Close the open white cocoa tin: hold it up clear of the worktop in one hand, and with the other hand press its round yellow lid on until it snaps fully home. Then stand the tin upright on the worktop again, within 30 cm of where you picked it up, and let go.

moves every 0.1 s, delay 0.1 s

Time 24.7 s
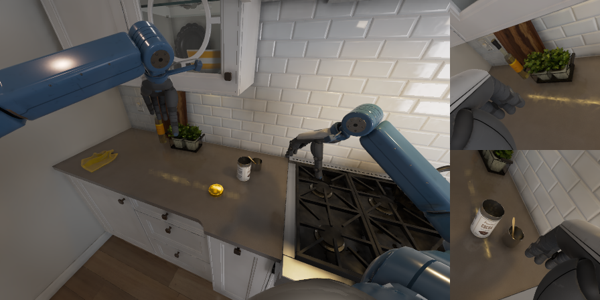C533 R587607389500600499458501591136t521485675i530648677m506649678r482650673l460647646e660606291 L450560395499600500541501409136t521515675i530351677m506351678r482350673l460353646e377531298

R500499498 L499499498
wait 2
Re500495499 L500499498e502499502
Re499493497 Le501497502
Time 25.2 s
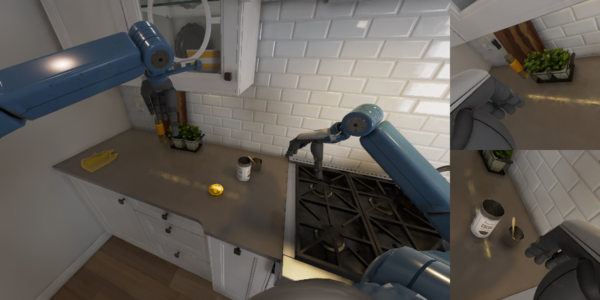C533 R587607389500600499458501591136t521485675i530648677m506649678r482650673l460647646e659606291 L450561395499600500541501409136t521515675i530351677m506351678r482350673l460353646e377531298

Re499492496 L499499498e500496502
R499500498e499493495 Le500496502
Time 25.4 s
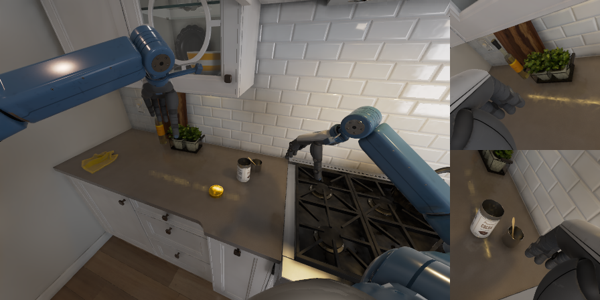C533 R587610389500600499458501591136t521485675i530648677m506649678r482650673l460647646e659607290 L450563395499600500541501409136t521515675i530351677m506351678r482350673l460353646e376533298

Re498492494 Le500495502
Re498490493 L500500498e500493502
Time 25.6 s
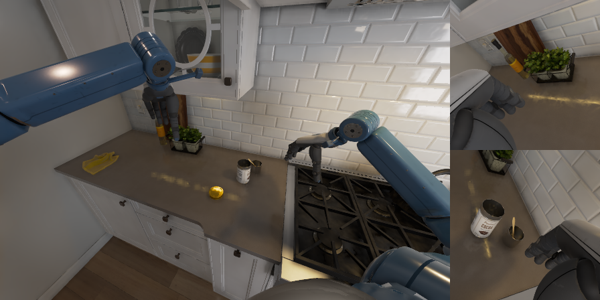C533 R587613390500600499458501591136t521485675i530648677m506649678r482650673l460647646e659609289 L450566395499600500541501409136t521515675i530351677m506351678r482350673l460353646e376535299

Re498489493 Le499492502
Re498488493 Le499493502
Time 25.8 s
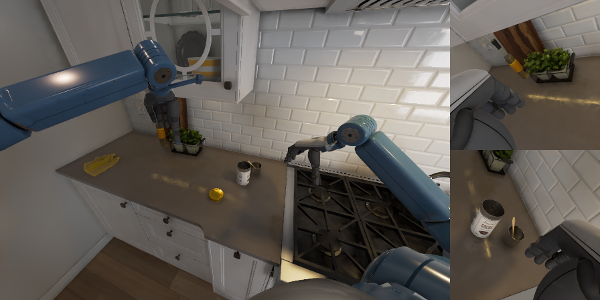C533 R587617389500600499458501591136t521485675i530648677m506649678r482650673l460647646e659611287 L451570395499600500541501409136t521515675i530351677m506351678r482350673l460353646e375537299

Re498488492 Le499493502
Re497487492 Le500492502
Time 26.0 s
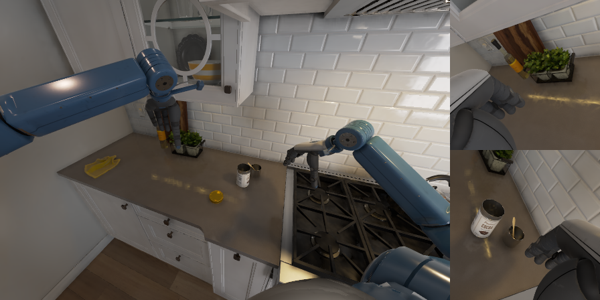C533 R587621389500600499458501591136t521485675i530648677m506649678r482650673l460647646e658613285 L450575395499600500541501409136t521515675i530351677m506351678r482350673l460353646e374539299

Re497487492 Le500491502
Re497486493 Le500491502
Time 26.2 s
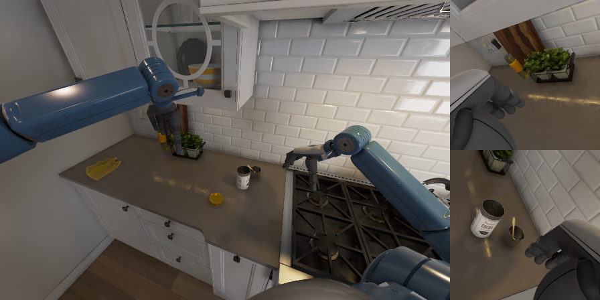C533 R587626389500600499458501591136t521485675i530648677m506649678r482650673l460647646e657615283 L450579395499600500541501409136t521515675i530351677m506351678r482350673l460353646e374542299

Re497486493 Le500492502
Re497486493 Le500491502
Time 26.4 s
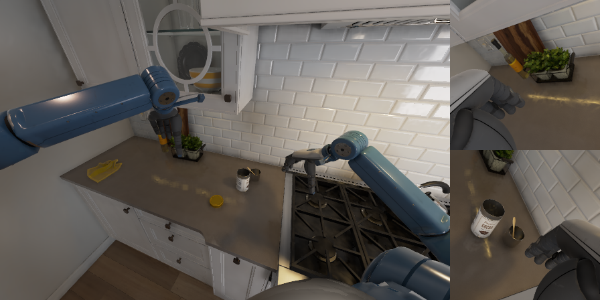C533 R587630389500600499458501591136t521485675i530648677m506649678r482650673l460647646e657617281 L450584395499600500541501409136t521515675i530351677m506351678r482350673l460353646e373544299

Re497486493 Le500491502
R500498499e498487495 Le501492502
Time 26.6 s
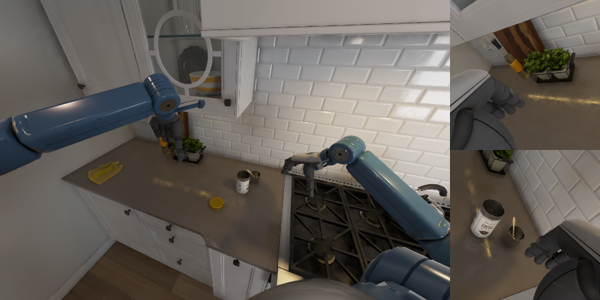C533 R587635389500600499458501591136t521485675i530648677m506649678r482650673l460647646e656619279 L450589395499600500541501409136t521515675i530351677m506351678r482350673l460353646e373547299

Re498488496 L499498498e501493502
Re498490497 L499498498e501495502
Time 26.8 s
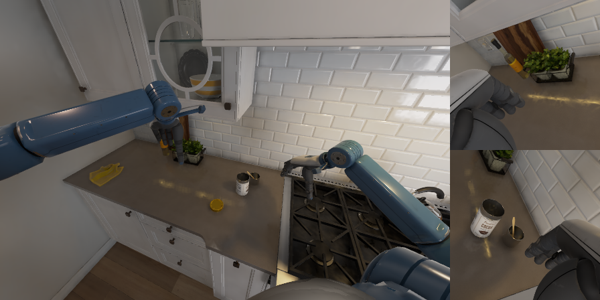C533 R587639390500600499458501591136t521485675i530648677m506649678r482650673l460647646e656620277 L450593395499600500541501409136t521515675i530351677m506351678r482350673l460353646e372549299

Re498491498 Le502495502
Re499493499 Le502497502
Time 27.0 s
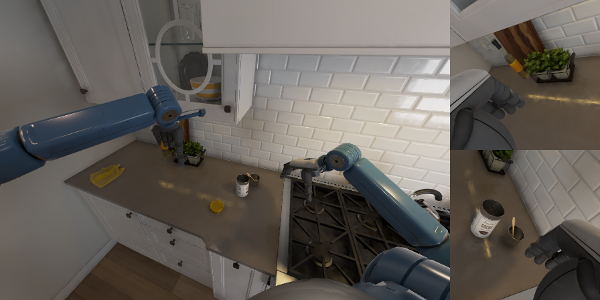C533 R587642390500600499458501591136t521485675i530648677m506649678r482650673l460647646e655621276 L450596395499600500541501409136t521515675i530351677m506351678r482350673l460353646e372550298

hold
R499498498e499496502 Le502499502
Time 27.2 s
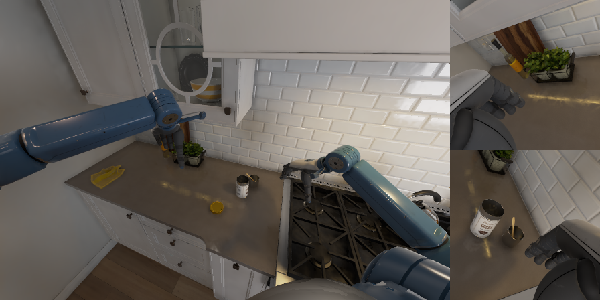C533 R587644390500600499458501591136t521485675i530648677m506649678r482650673l460647646e655622275 L450597395499600500541501409136t521515675i530351677m506351678r482350673l460353646e372551298

hold
hold
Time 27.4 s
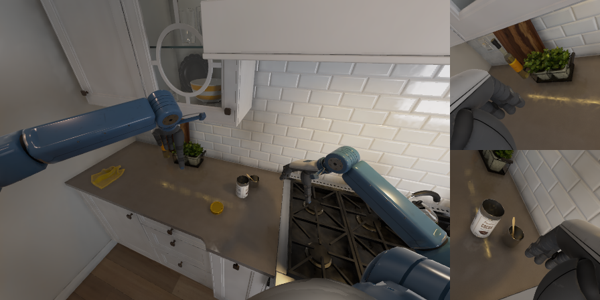C533 R587645390500600499458501591136t521485675i530648677m506649678r482650673l460647646e655622274 L450598395499600500541501409136t521515675i530351677m506351678r482350673l460353646e372552298

hold
hold
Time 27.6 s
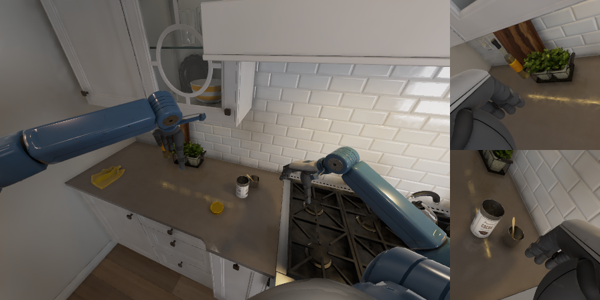C533 R587645389500600499458501591136t521485675i530648677m506649678r482650673l460647646e655622274 L450598395499600500541501409136t521515675i530351677m506351678r482350673l460353646e372552298

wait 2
Li501500500m501500500r500518502l500505503
Li503500500m502500500r500555491l502535509
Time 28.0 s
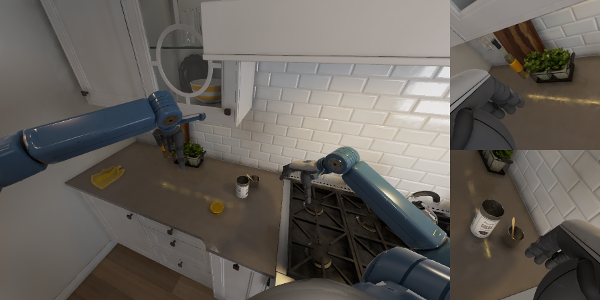C533 R587645389500600499458501591136t521485675i530648677m506649678r482650673l460647646e655622274 L450598395499600500541501409136t521515675i530351677m506351678r482351673l460353646e372552298

Li503500500m503500500r502585454l509579491
Lr504568429l510583450
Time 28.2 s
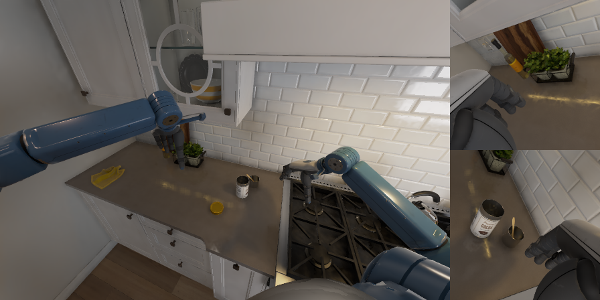C533 R587645389500600499458501591136t521485675i530648677m506649678r482650673l460647646e655622274 L450598395499600500541501409136t521516675i532352677m507351678r482395668l462380655e372552298

Li501500500r502528440l505547435
Lr501505473l500508456
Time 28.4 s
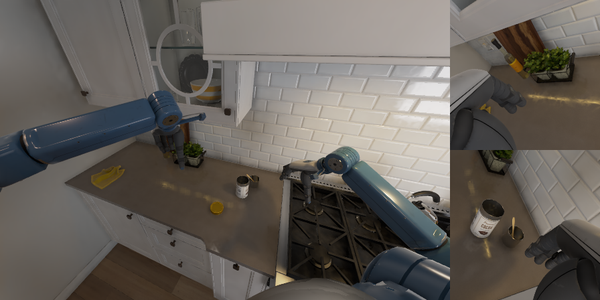C533 R587645389500600499458501591136t521485675i530648677m506649678r482650673l460647646e655622274 L450598395499600500541501409136t521516675i533352677m509351678r485443613l470445617e372552298

Ll501499485
Rt500501500i500499500m500499500r500499500 Lt500499500i500503501m500501500r501500494l501499493
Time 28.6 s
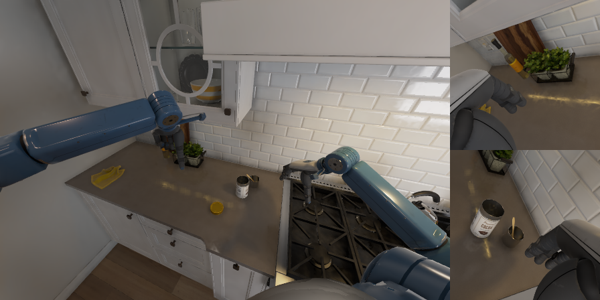C533 R587645389500600499458501591136t521485675i530648677m506649678r482650673l460647646e655622274 L450598395499600500541501409136t521516675i533352677m509351678r485444599l469445590e372552298

R498499499501502502500t500504501i500496501m500496500r500496500l500497502 L502502499500501500500t500496501i500507501m500504500
R495499500502504505500t500507501i500493501m500493500r500493500l500495503 L506508499500503500500t500493501i500510501m500508500r500499496
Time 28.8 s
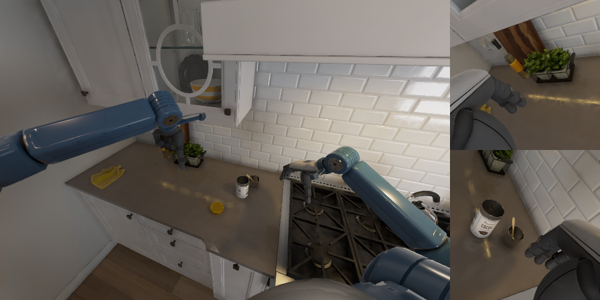C533 R587645390500600500458500591136t521486675i530647677m506649678r482649673l460647646e655622274 L450598395499600500541501409136t522515675i533354678m509352678r486444596l470445586e372552298

R492501502502506509500t500509501i500491501m500490500r500491500l500493504 L510516500500505500500t500491501m500510500
R489502504503509513500t500510500i500491500m500490500r500490500l501492504 L513522501501507500500i500504500m500505500
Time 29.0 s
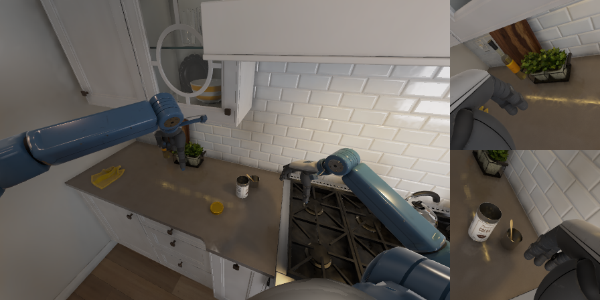C533 R585645390495600501462497592131t521491676i530642678m506643678r482644673l460643648e653624273 L452601396499600500538500408129t521510676i533361678m509357678r486443594l470445584e372553299

R487503505504510516500t500505500i500491500m500490500r500490500l501492504 L515526501501509500500t500495500i500503500m500505500
R486504505504510516500t500504500i500497500m500495500r500495500l500497501 L516526501500509499500t500497501i500501500m500502500
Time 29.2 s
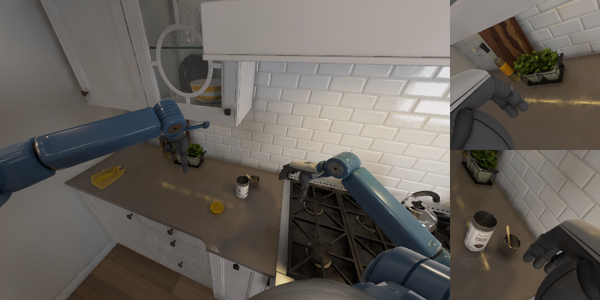C533 R582646392485599504469492595117t522497677i530635678m506636678r482637673l461638651e650629271 L455606396499600500533501406122t522505677i533363678m509361678r486443594l470445584e373556300

R487505505504510516500i500501500m500499500r500497500l500497501 L516526501500509499500t499500500i500499500m500501500e506515504
R487505505504511516500t500508501i500498500m500499500 L515526501501509499500t500498500i500501500m500502500e506512504
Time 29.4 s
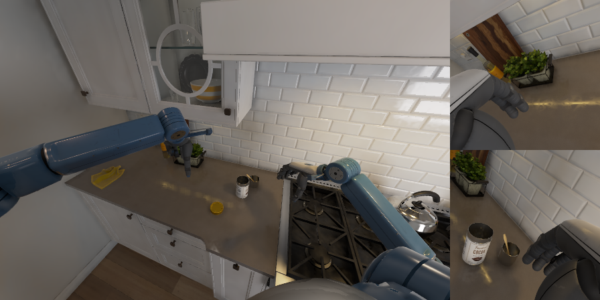C533 R579647393473596508477486596113t522499677i530633678m506633678r482633673l461635652e645635267 L459612397499600500526500403118t522503677i533364678m509363678r486443594l470445584e374559300

R488505504504511515500t500502500i500499500m500498500 L515526501501509499500t500493500i500503500m500504500r500499499l501500499e505515503
R487506504503510515500t500502500m500499500r500499500 L515526501501509499500t500486501i500506500m500507500r500500496l501499496
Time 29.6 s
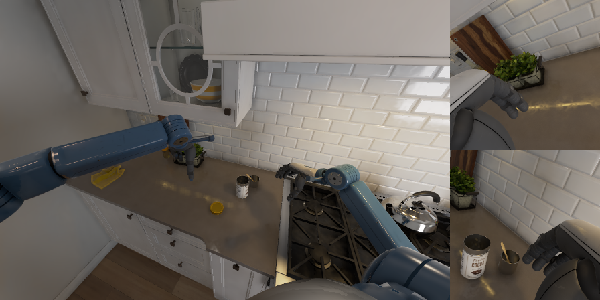C533 R576647395463592513487482597109t522503677i530632678m506633678r482633673l461634652e639642264 L462618398499600500519500402116t521502677i533365678m509364678r486443594l470445584e375561301

R487506505504510516500t500507500i500497500m500497500 L515526501501508500500t500501500i501500500m500501500r500500501l500500501
R487508505504510516500t500499500i500499500m500499500 L515527501501508500500m500498500r500500502l500500502
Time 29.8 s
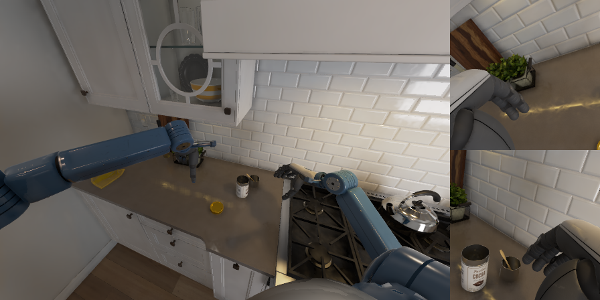C533 R572648397454587518497478598108t522503677i530632678m506632678r482632673l461633652e633648261 L466623398499600500513500401104t521494678i533368678m509368678r486443591l470444582e376564302

R487509504504511515500i500499500l500499501 L515526501501509499500i500497500r500500502
R487508504504511515500m500501500 L514526502500509499500
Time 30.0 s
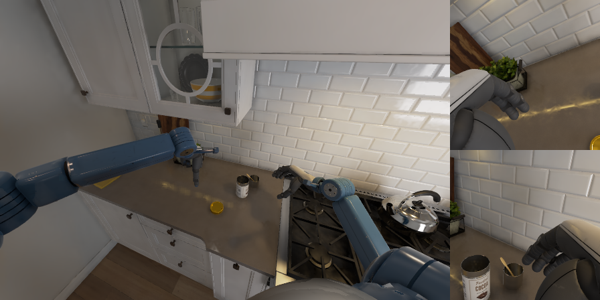C533 R569650399445580524507476597105t522504677i530631678m506630678r482632673l461633652e625654257 L469629399499600500507500400113t521500677i534366678m509366678r486443594l470444585e378568302

R486509504503510516500l500501500 L513527501500509499500e507515502
R487510505503510516500l500501500 L514527501501509499500e509515503
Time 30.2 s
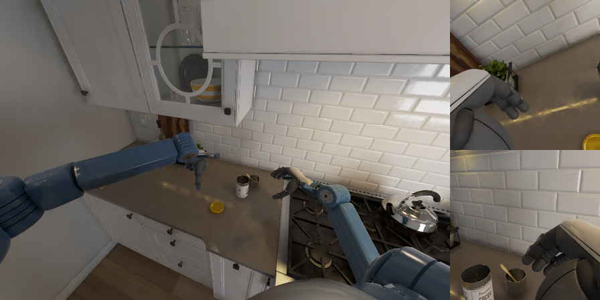C533 R566651400439573530517475595108t521502677i530631678m506631678r482632673l461633653e616660253 L473635400499600499499499400115t521501677i534365678m509365678r486443594l470444585e379572303

R487511505504511515500 L513527501501508499500e508516502
R487511504504511515500e456517486 L513528501501508499500e509517502
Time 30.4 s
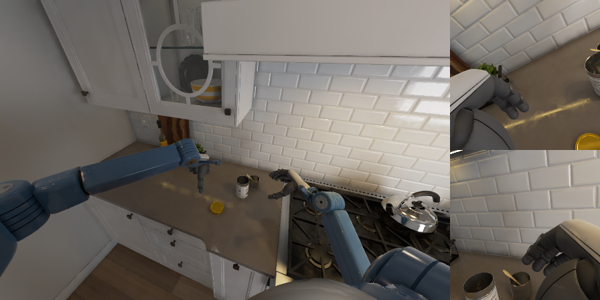C533 R563654402433564537527476593108t521502677i530631678m506631678r482632673l461633653e607665250 L476642400499600500493500400115t521501677i534365678m509365678r486443594l470444585e381575303

R487511504504511516500e471509486 L513527501501509499500e509517502
R487512504504510515500e482504487 L513527501501509499500e510516502
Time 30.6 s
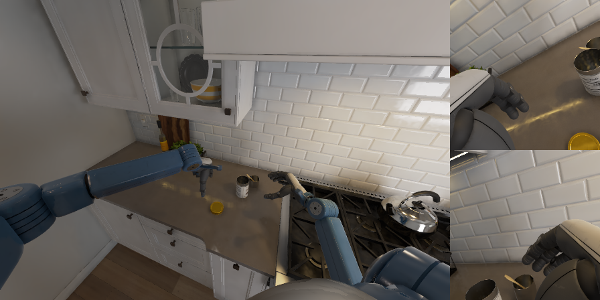C533 R560656404429555544537477590108t521502677i530631678m506631678r482632673l461633653e597668246 L479648401500600500486500401115t521501677i533365678m509365678r486443594l470444585e383578304

R488513504503510515500e484504488 L513528501501508500500
R488514504503511516500e481505490 L512528501501508500500
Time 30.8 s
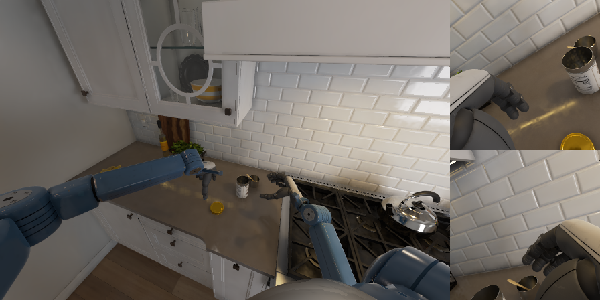C533 R557658405427546550546479586108t521502677i530631678m506631678r482632673l461634653e594669242 L482655402500600499480499402115t521501677i533365678m509365678r486443594l470444585e385581304

R488514505504511516500e474506492 L511528501501509499500
R487514505504510515500e460508494 L510529500501509499500
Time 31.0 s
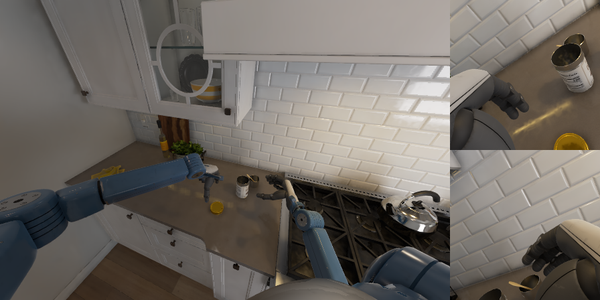C533 R555661407426536557555484582108t521502677i530631678m506631678r482632673l461634653e590670240 L484661402499600500473499404115t521501677i533365678m509365678r486443594l470444585e387584305

R487514504503510515500e450509496 L508528500501508499500
R488516504503511516500e449508498 L507529500501508499500
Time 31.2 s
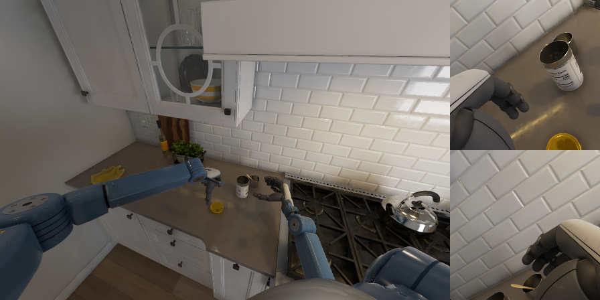C533 R552663409427526563563488577108t521502677i530631678m506631678r482632673l461634653e583671238 L487667403499600500467500406115t521501677i533365678m509365678r486443594l470444585e388587305

R490515504503510514500e460506500 L506527500501506499500
R492513504502508511500e471503502 L504522500
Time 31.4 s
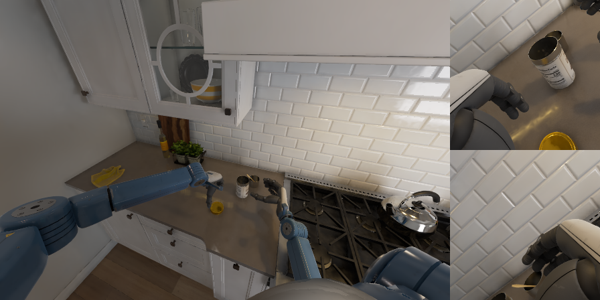C533 R550666410430516569570495572108t521502677i530631678m506631678r482632673l461634653e573673236 L489674403500600500461500408115t521501677i533365678m509365678r486443594l470444585e391590305

R494511504501505507500e484502505 L502516499
R493511504e496502508 L501510498
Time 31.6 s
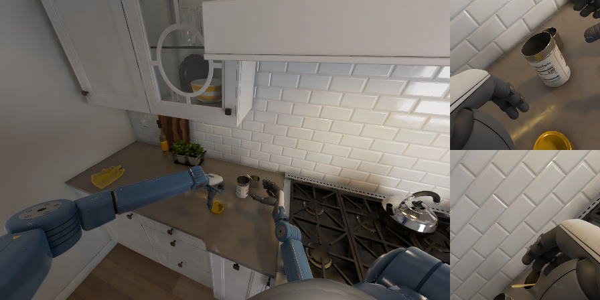C533 R549669412432510573573499568108t521502677i530631678m506631678r482632673l461634653e567673236 L490679403500600500460500408115t521501677i533365678m509365678r486443594l470444585e393593305

R495507503 L500505498500500500500
R498503501500500500500 L499502498
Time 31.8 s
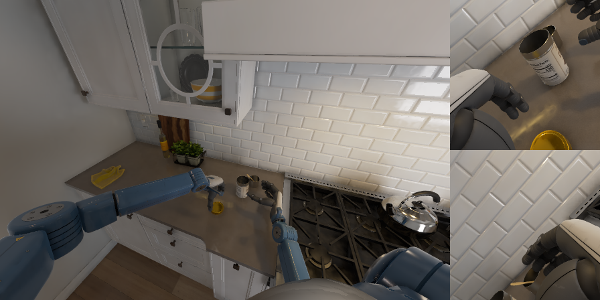C533 R548671413433509574574500567108t521502677i530631678m506631678r482632673l461634653e566673237 L490680403500600500460500408115t521501677i533365678m509365678r486443594l470444585e393595305

hold
hold
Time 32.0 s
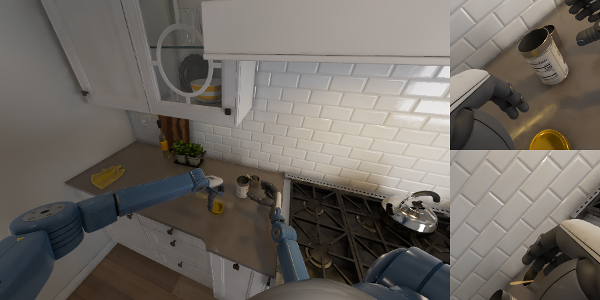C533 R548672413433508574574500567108t521502677i530631678m506631678r482632673l461634653e567674237 L490681403500600500460500408115t521501677i533365678m509365678r486443594l470444585e393595305

hold
hold
R500498498 L500498498
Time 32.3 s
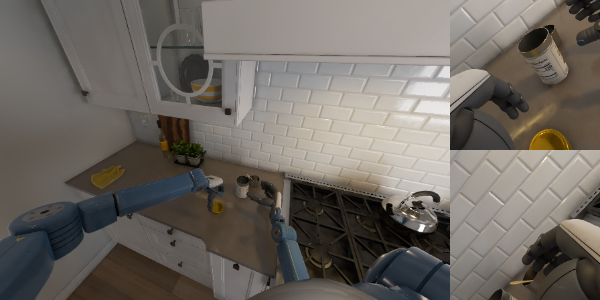C533 R548672413433509574574500567108t521502677i530631678m506631678r482632673l461634653e567674237 L490681403500600500460500408115t521501677i533365678m509365678r486443594l470444585e393595305

R499497497 L499497498
L499497498
hold
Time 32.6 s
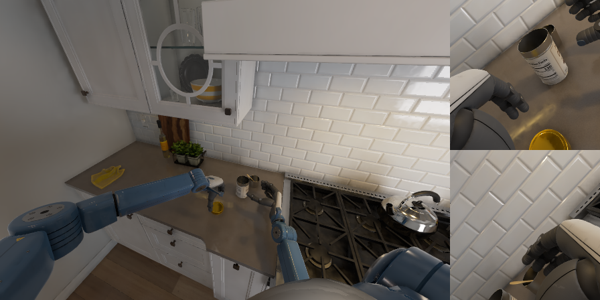C533 R548672413433509574574500567108t521502677i530631678m506631678r482632673l461634653e566673237 L490681403500600500460500408115t521501677i533365678m509365678r486443594l470444585e393595305

hold
R499499500 L500500498t500502500i500499500
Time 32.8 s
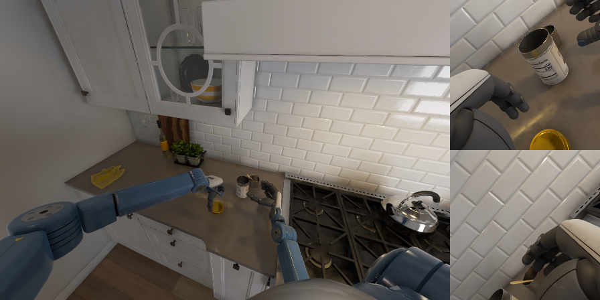C533 R547672413433509574574500567108t521502677i530631678m506631678r482632673l461634653e566673237 L490680403500600500460500408115t521501677i533365678m509365678r486443594l470444585e393595305

R495503504 L502504498t500498500i500502500m500504500
R489507509e497502514 L504510498t500497500i500503500m500505500
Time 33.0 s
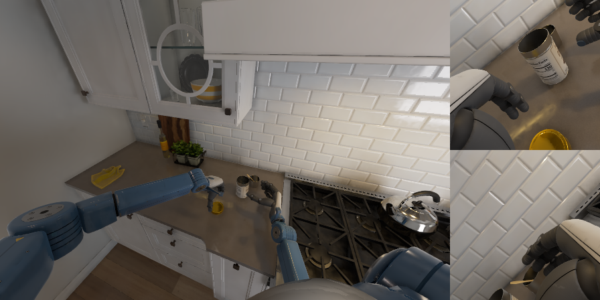C533 R547672413433509574574500567108t521502677i530631678m506631678r482632673l461634653e566674237 L490681403500600500460500408116t521502677i534365678m509365678r486443594l470444585e393595305

R483511514e495503519 L503516498i500503500m500505500
R480513518e490503523 L502520498t500497500i500503500m500504500
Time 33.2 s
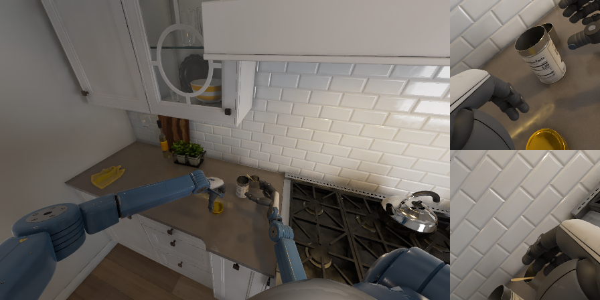C533 R544674416433509574574500567108t521502677i530631678m506631678r482632673l461634653e566674239 L491684403500600500460500408110t522499677i533367678m509369678r486443594l470444585e394596305

R477514520e487503525 L500522499i500503500
R477513520m500498500r500498500l500501499e485503526 L499522499t500497500i500503500
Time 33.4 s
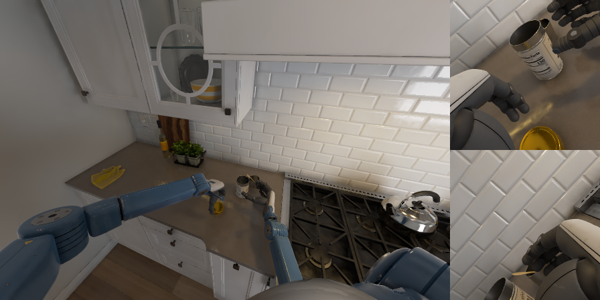C533 R540677420433508573574500568108t521502677i530631678m506631678r482632673l461634653e564675243 L491689403500600500460500408106t522498677i533369678m509372678r486443594l470444585e395599304

R477511520t500504500i500496500m500495500r500495500l500499501e484503526 L499518498t500497500i500503500
R477509521m500495500r500495500l500498501e482502527 L500513498t500501500i500499500
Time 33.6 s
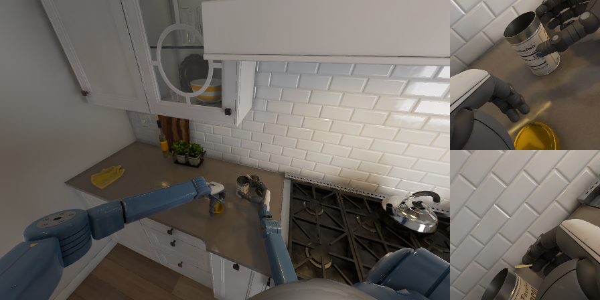C533 R535680425433508573574500568107t521502677i530631678m506630678r482631673l461634652e562675248 L491694403500600500460500408103t522496677i533371678m509372678r486443594l470444585e397601304

R477507522i500496500m500495500r500495500l500495502e480500528 L500508498t500496500i500501500m500503500r500500498l500500499
R478506522t500504500i500496500m500495500r500495500l500492502e480499528 L499505498t500501500i500500499m500501500r500499500l501500500
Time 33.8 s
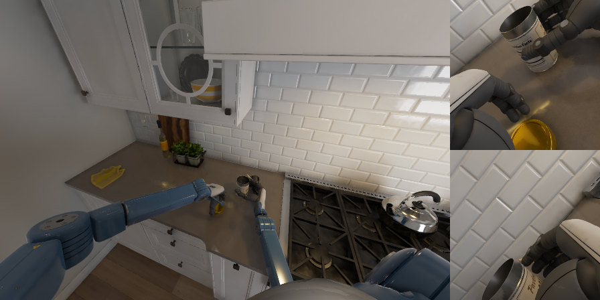C533 R530683430433508573574499568101t522505677i530627678m506626678r482627673l461632653e559675253 L491696403500600500460500408103t522496677i533371678m509373678r486443594l470444585e398603303

R480503519i500496500m500495500r500495500l500498501e481499525 Lt500497499i500503499m500504500r500500501
R482501516t500504500i500496500m500495500r500495500l500498501e483499522 Lt500498499i500505500m500505500r500500501
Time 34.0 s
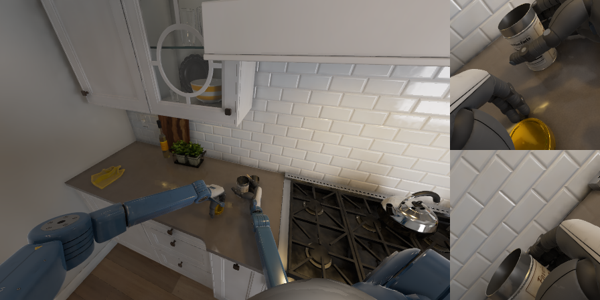C533 R525684435433508573574499568096t522507677i530625678m506623678r482624673l461626655e555675259 L491698402500600500460500408100t522495677i533372678m509374678r486443593l470444584e398604303

R486500512t500504500i500496500m500495500r500495500l500495500 Lt500497500i500507501
R490499509i500496500m500495500r500495500l501495500 Lt500495500i500506500m500505500
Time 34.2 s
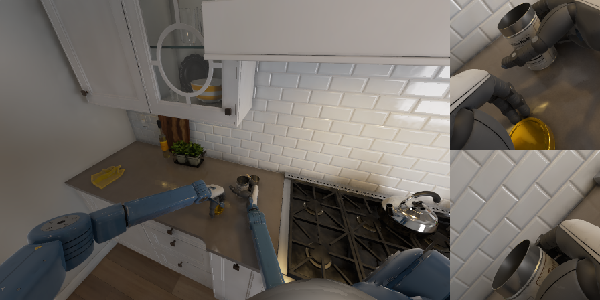C533 R522684439433508573574499568091t522509677i530622678m506620678r483620673l461627655e552675262 L491698402500600500460500408095t522492676i533375678m509378678r486443594l470444585e398604303

R493499506t500504500i500496500m500495500r500495500l500503499 Lt500494500i500505500m500505500
R496498504t500504500i500496500m500495500r500495500 Li500504500m500505500
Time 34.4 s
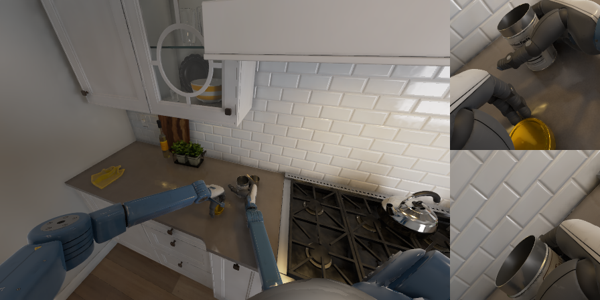C533 R520685441433508574574499568086t522511677i530620678m506617678r483617673l461623655e550675265 L491698402500600500460500408088t522490677i533380678m508381678r486443594l470444585e398604303

Rt500504500i500496500m500495500r500495500 Lt500495500i500505500m500505500
R500498499t500504500i500495500m500495500r500495500 Lt500495500i500505500m500505500
